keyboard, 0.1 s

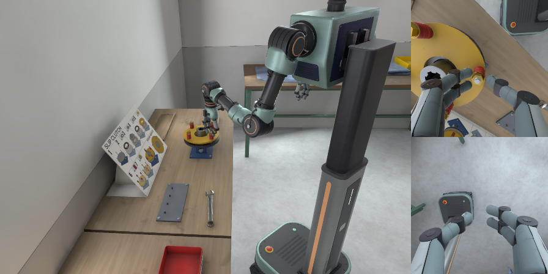R 538 659 1567, 0 100 0, 79 0 61, 22, tips 0 -20 145, 12 19 146, -12 19 147. L -1 701 1262, -3 100 4, 51 5 -86, 22, tips 0 20 145, 12 -19 146, -12 -20 146. Base. Camera 1699, -2 50 87, 100 4 0

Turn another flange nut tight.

R> x1 L> w1 q12 x1
